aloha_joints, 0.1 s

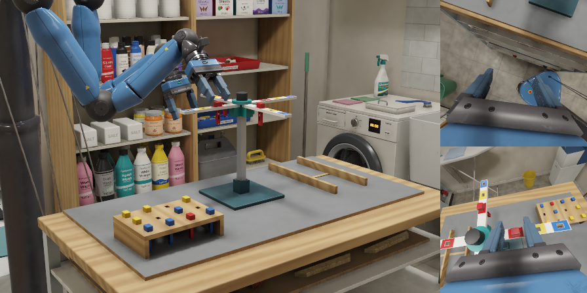R joints -21 22 110 -47 -102 -135, 598 -186 329, 53 -56 -64, -73 -68 0, 42. L joints 4 -8 135 11 -105 143, 422 196 197, 36 -16 -92, -60 -80 -9, 84. Torso joints 825. Base. Camera 843 -1802 612, -14 96 -26, 99 15 0
[0.064, -0.144, 2.348, 0.192, -1.839, 2.502, 0.90, -0.369, 0.382, 1.926, -0.820, -1.789, -2.362, 0.45, 0.825, 0.000, 0.000, 0.000]

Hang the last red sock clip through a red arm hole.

[0.061, -0.143, 2.347, 0.191, -1.840, 2.503, 0.90, -0.325, 0.420, 1.917, -0.807, -1.835, -2.333, 0.45, 0.825, 0.000, 0.000, 0.000]
